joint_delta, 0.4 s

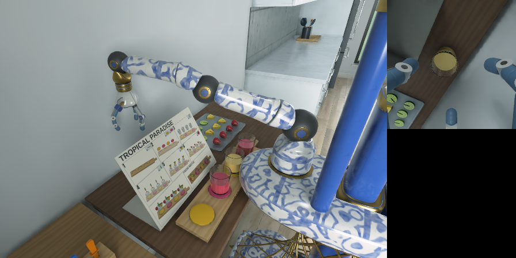R joints -19 64 9 17 -8 99 21, 654 215 250, -1 0 -100, 100 -1 -1, 98, tips 0 -57 147, 49 28 147, -49 28 147. Torso joints 592. Base. Camera 2 724 691, 48 -71 -52, -84 -54 -4

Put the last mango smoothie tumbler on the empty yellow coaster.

R557427498800504274483501t500500500i500500500m500500500 B500500500
